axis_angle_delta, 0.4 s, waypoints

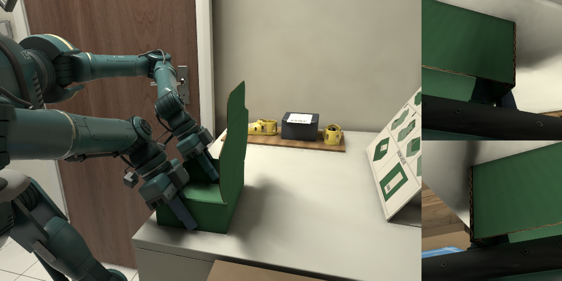R 498 -10 19, 53 -1 -85, 4 100 1, 6. L 502 194 31, 54 -3 -84, 3 100 -1, 13. Base. Camera 670 -524 382, -23 92 -33, 97 23 -3

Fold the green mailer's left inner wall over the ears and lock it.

right position: 0.0 0.0 -0.5; rotation: 0.69 -0.67 -0.28 0.3; gripper: 0.5
left position: 0.1 0.1 -2.5; rotation: 0.70 0.71 0.05 1.2; gripper: 0.7
base: 0.0 0.0 0.0
